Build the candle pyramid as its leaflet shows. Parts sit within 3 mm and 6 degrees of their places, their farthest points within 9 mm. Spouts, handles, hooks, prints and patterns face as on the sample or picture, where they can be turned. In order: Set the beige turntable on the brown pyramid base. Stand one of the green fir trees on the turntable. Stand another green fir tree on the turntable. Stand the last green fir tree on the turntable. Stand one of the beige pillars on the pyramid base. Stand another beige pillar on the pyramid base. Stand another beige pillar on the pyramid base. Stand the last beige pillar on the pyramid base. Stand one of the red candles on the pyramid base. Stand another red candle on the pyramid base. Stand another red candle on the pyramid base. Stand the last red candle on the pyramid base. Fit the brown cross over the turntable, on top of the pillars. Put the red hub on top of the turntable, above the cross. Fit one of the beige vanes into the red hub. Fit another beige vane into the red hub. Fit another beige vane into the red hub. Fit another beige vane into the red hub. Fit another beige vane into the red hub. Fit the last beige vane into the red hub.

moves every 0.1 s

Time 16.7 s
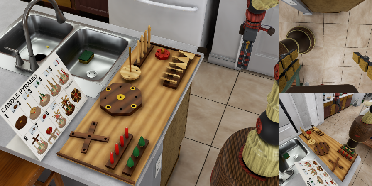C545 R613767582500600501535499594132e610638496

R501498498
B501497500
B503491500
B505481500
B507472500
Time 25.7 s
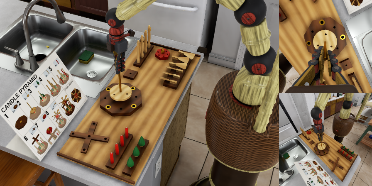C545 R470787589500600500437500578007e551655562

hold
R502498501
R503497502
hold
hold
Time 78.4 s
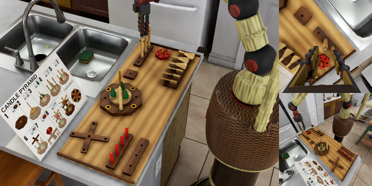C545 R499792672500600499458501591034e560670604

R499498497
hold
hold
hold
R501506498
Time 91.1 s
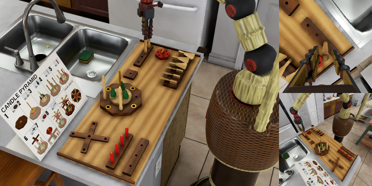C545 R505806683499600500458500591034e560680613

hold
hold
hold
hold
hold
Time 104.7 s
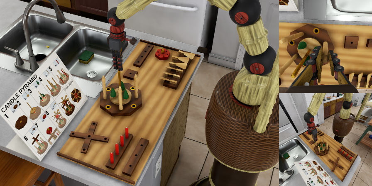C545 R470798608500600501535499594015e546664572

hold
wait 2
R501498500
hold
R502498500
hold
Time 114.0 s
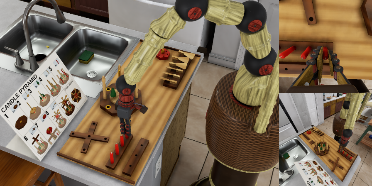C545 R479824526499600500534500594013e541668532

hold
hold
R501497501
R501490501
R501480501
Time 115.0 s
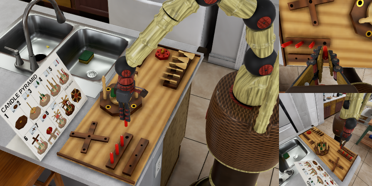C545 R479799527498600500534501594012e553655534

R492454525
R488463537
R486473545
R485482550
R484487551
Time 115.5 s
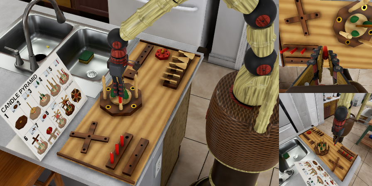C545 R473784547499600499535501594012e557650543

R484489551
R485490551501500500500
R484489551
R485489551
R484489551
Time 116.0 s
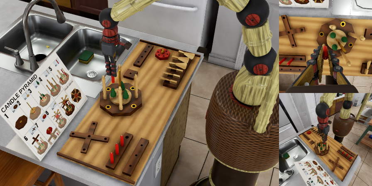C545 R463778577499600500535501594012e552653555

R484491551
R485498549
R487506545
R490519536
R493529526
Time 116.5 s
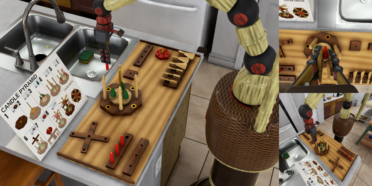C545 R456783601500600500535500594012e544661567

R497536515
R499537506
R501537500
R502536499
R502536499
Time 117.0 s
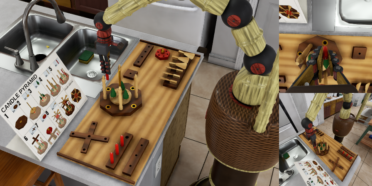C545 R455803604499600500535500594012e537672572

R502534500
R501527500
R501519500
R502509500
hold
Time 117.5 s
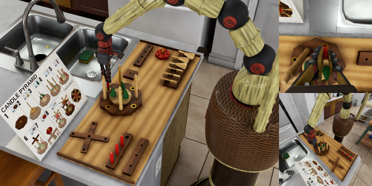C545 R455815604499600500535500594012e533679573

hold
hold
hold
hold
R501503500
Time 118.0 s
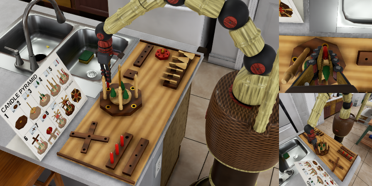C545 R455815604499600500535500594012e533679573

R501507500
R501508500
R501506500
R501506500
R501506500
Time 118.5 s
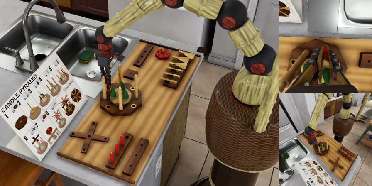C545 R455819603499600500535500594012e531682574

R502507500
R502509500500500500500
R502511500
R503511500
R503509500
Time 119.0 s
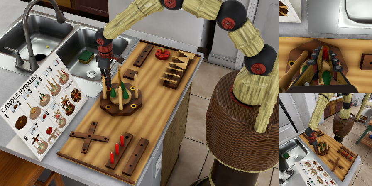C545 R454822603499600500535500594012e530684574

hold
R503505500
R503502500
R502501500
R502500500
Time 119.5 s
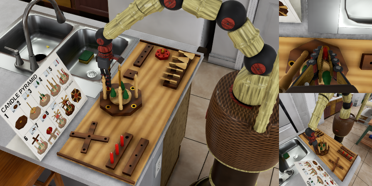C545 R454822603499600500535500594012e530684574

hold
R502499500500500501500
hold
hold
R502499500500500500513
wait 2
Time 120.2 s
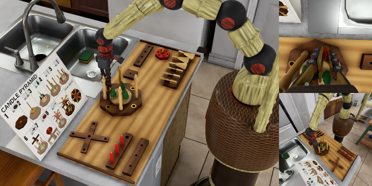C545 R454822603499600501535500594012e530684574

hold
hold
hold
hold
hold
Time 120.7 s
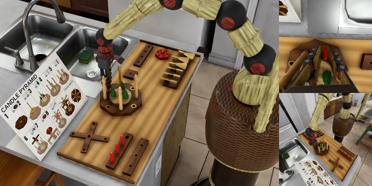C545 R455822603499600501535500594025e530684574

R501494501
R501485501
R501475500500501500505
R502468500500503500500
R502462500500506500500
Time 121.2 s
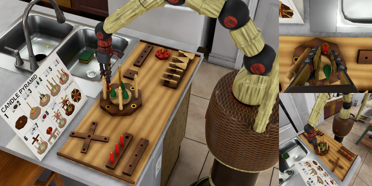C545 R455812603499600501538500593025e533679573

R502453500500510500500
R502448494500513500500
R505448484499513500500
R508459471499513500500
R511473459500514499500
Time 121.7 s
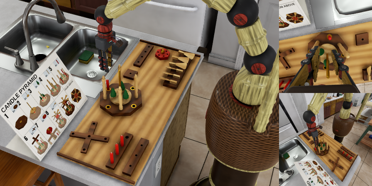C545 R457788594498600500558501581030e542663566

R513490450500514499500
R513500447500513500500
R514506447499513499500
R515506448499513499500
R515506449499514500500
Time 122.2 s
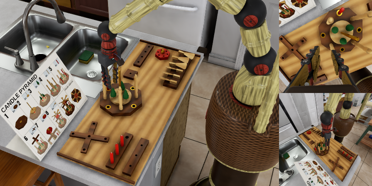C545 R463789565499600501577500564030e547657553

R515506448499514500500
R515506448499513500500
R514506448499513500500
R514507448499513500500
R513507448499513500500
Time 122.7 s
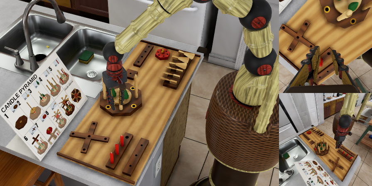C545 R469793539499600501589501545030e550655539

R514511451499513500500
R513516456499513500500
R511523464499512500500
R508529473499511500500
R505529484499509500500
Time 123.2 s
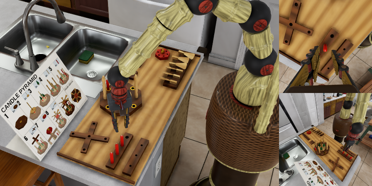C545 R474806515500600501598500522030e547660529

R503524493499506501500
R502514499499504501500
hold
R502498501
hold
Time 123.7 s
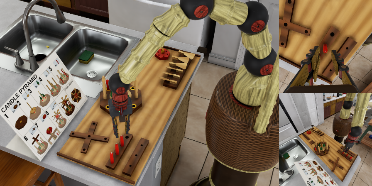C545 R474812514499600500599501517030e544664527

hold
R501506499
R501513499
R502520500
R502523501
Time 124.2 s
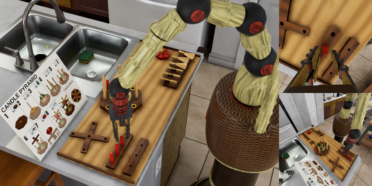C545 R474817514499600500599501517030e541667526

R502520501
R501513501
R501505500
hold
hold
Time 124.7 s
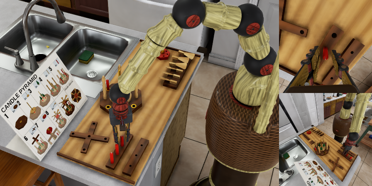C545 R474824514499600500599501517030e538671526

R502498501500500500470
hold
hold
hold
hold
hold
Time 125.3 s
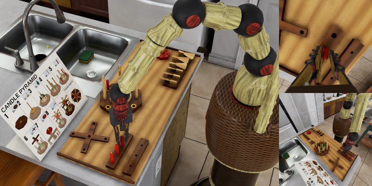C545 R474824514499600500599501517014e538671526

hold
hold
R502497501
R501489501
R501479502
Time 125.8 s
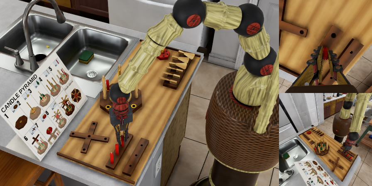C545 R474823514499600500599501517012e539670526

R502469508500498500500
R504464517500496500500
R505463531500494500500
R506467543500494500500
R506472550500494499500
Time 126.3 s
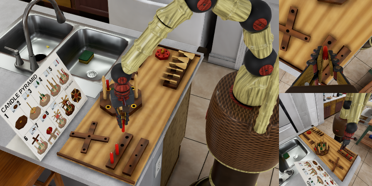C545 R476806526498600500597502524012e548659534

R506476552501494499500
R507478552501493499500
R507478551501493500500
R507478552501494500500
R507477553501494500500
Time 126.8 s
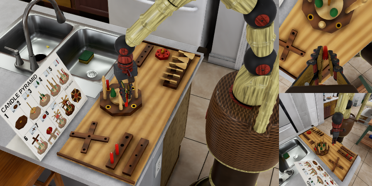C545 R479794554499600499594502535012e556652547

R507477553501493500500
R507478553501493500500
R507478553501494499500
R506478553501494499500
R506482552501493500500
